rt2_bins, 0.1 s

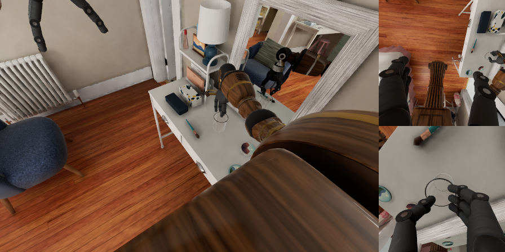R 579 -545 126, -9 5 -99, 86 -49 -11, 25, tips 0 -22 145, 23 21 146, 0 21 146, -23 21 147. L 666 -43 620, 0 0 -100, 0 -100 0, 126, tips 0 76 145, 23 -74 147, 0 -74 147, -23 -74 147. Camera 115 -41 818, 53 -34 -78, -54 -84 0

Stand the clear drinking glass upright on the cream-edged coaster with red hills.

0 128 128 128 128 128 128 203 128 128 128 128 128 128 128 128 128 128 128 128 128 128 128 128 128 128 0 128 128 128 128 128 128 128 128 128 128 128 128
